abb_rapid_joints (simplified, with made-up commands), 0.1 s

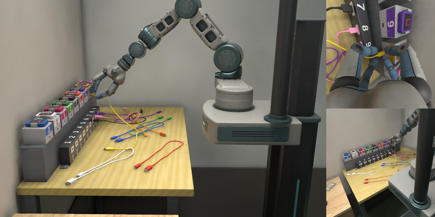R joints 89 -74 33 104 -16 1 39, 631 -222 134, 70 10 -71, 51 -76 40, 31, tips 0 -25 158, 27 0 158, 0 25 157, -25 0 158. Torso joints 590. Base. Camera 267 1257 479, 5 -96 -27, -100 -5 0
MoveAbsJ [89.1,-74.2,33.1,103.6,-16.0,0.6,38.9], v10, fine, tool0;
g_MoveTo 31.3;
Set_thumb [0.0,-25.1,157.6];
Set_index [27.0,0.0,157.9];
Set_middle [0.0,25.1,157.2];
Set_ring [-25.1,0.0,157.6];
Set_torso [589.7];
Set_base [0.0,0.0,0.0];

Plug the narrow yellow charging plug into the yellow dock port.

MoveAbsJ [88.5,-76.6,32.2,105.3,-11.1,-1.0,34.6], v100, fine, tool0;
g_MoveTo 31.8;
Set_thumb [0.0,-25.5,157.6];
Set_index [25.7,0.0,157.8];
Set_middle [0.0,25.3,157.1];
Set_ring [-24.9,0.0,157.1];
